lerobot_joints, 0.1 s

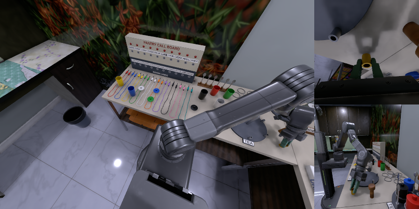R joints 54 68 58 -33 57 -75, 332 -637 37, -35 -30 -89, 64 -76 0, 24. Torso joints 469. Base. Camera -101 22 699, 53 21 -82, 37 -93 0
{"j1.pos": 53.7, "j2.pos": 67.9, "j3.pos": 57.5, "j4.pos": -33.3, "j5.pos": 57.3, "j6.pos": -74.8, "grip.pos": 22, "t1.pos": 468.6, "forward.pos": 0.0, "left.pos": 0.0, "turn_left.pos": 0.0}

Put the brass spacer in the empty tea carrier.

{"j1.pos": 52.2, "j2.pos": 64.4, "j3.pos": 59.2, "j4.pos": -32.0, "j5.pos": 60.3, "j6.pos": -72.5, "grip.pos": 14, "t1.pos": 468.7, "forward.pos": -0.2, "left.pos": 0.0, "turn_left.pos": 0.0}
